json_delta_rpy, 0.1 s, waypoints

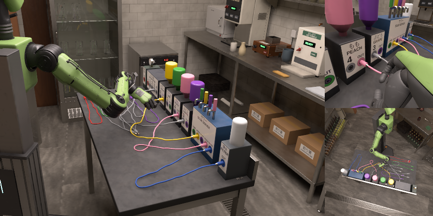R 393 -572 105, 32 -38 -87, -66 -74 9, 8, tips 18 31 106, 18 63 108, 6 44 74, -10 41 67. Base. Camera -1183 -737 845, 90 6 -42, 9 -100 4

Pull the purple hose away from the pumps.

{"arm": {"position": {"x": 1.2, "y": -5.0, "z": -19.1}, "rotation": {"roll": 4.0, "pitch": 3.0, "yaw": -4.6}, "grip": 0.09, "thumb": {"thumb_x": 0.0, "thumb_y": -0.1, "thumb_z": 0.0}, "index": {"index_x": -0.6, "index_y": 0.3, "index_z": 0.4}, "middle": {"middle_x": 0.0, "middle_y": 0.0, "middle_z": 0.1}, "ring": {"ring_x": 0.0, "ring_y": 0.0, "ring_z": 0.1}}, "base": {"forward": -0.8, "left": 0.0, "turn_left": 0.0}}
